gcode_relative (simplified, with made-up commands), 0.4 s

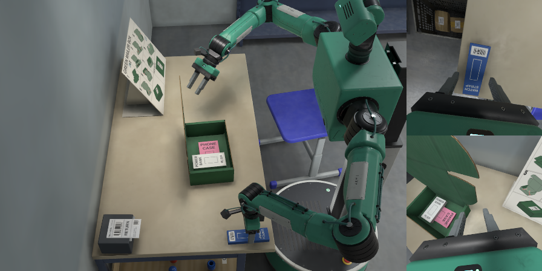R 621 -217 204, 56 45 -70, 63 -78 0, 42. L 440 381 51, 0 0 -100, 4 -100 0, 73. Base. Camera 593 1193 1441, 0 -68 -74, -100 3 -3

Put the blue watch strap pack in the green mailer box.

T1 G91 G1 X-0.3 Y0.0 Z0.2
T2 G91 G1 X-0.2 Y0.6 Z-32.4
